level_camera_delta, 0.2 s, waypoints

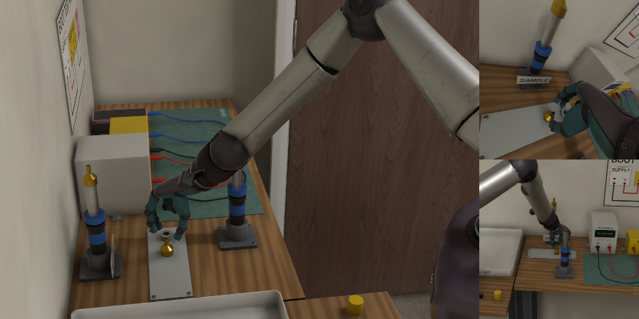R -140 714 1013, -11 99 -9, -86 -5 50, 37, tips 15 21 124, 23 73 126, 6 72 125, -10 40 66, -22 39 60. Camera 779, 0 48 88, 100 -1 0

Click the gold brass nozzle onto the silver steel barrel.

R498522500500501501501t500500500i500500500m500500500r500500500l500500500
